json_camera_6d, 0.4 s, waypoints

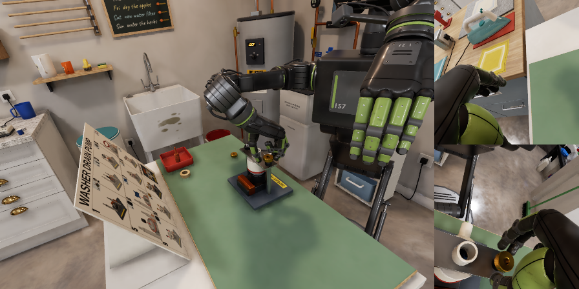R 135 32 605, 13 87 47, 97 -21 12, 31, tips 15 24 125, 24 70 126, 6 69 125, -10 40 66, -22 39 59. L 242 -14 356, 13 86 49, 64 -45 62, 96, tips 15 12 123, 21 -106 124, 4 -106 125, -13 -107 122, -28 -104 102. Base. Camera 496, -12 -86 -49
{"right": {"position": [0.135, 0.032, 0.605], "rotation": [-0.200, -0.440, 0.875, 0.971, -0.209, 0.118], "gripper": 0.031, "thumb": [0.015, 0.024, 0.125], "index": [0.024, 0.070, 0.126], "middle": [0.006, 0.069, 0.125], "ring": [-0.010, 0.040, 0.066], "little": [-0.022, 0.039, 0.059]}, "left": {"position": [0.242, -0.014, 0.356], "rotation": [-0.757, -0.236, 0.609, 0.641, -0.447, 0.624], "gripper": 0.096, "thumb": [0.015, 0.012, 0.123], "index": [0.021, -0.106, 0.124], "middle": [0.004, -0.106, 0.125], "ring": [-0.013, -0.107, 0.122], "little": [-0.028, -0.104, 0.102]}, "base": [0.000, 0.000, 0.000]}

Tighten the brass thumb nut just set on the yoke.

{"right": {"position": [0.137, 0.033, 0.604], "rotation": [-0.798, -0.196, 0.570, 0.589, -0.452, 0.670], "gripper": 0.031, "thumb": [0.015, 0.023, 0.124], "index": [0.024, 0.070, 0.126], "middle": [0.006, 0.070, 0.125], "ring": [-0.010, 0.040, 0.066], "little": [-0.022, 0.039, 0.059]}, "left": {"position": [0.242, -0.014, 0.356], "rotation": [-0.757, -0.236, 0.609, 0.641, -0.446, 0.624], "gripper": 0.096, "thumb": [0.015, 0.012, 0.123], "index": [0.021, -0.106, 0.124], "middle": [0.004, -0.106, 0.125], "ring": [-0.013, -0.107, 0.122], "little": [-0.028, -0.104, 0.102]}, "base": [0.001, 0.000, 0.000]}
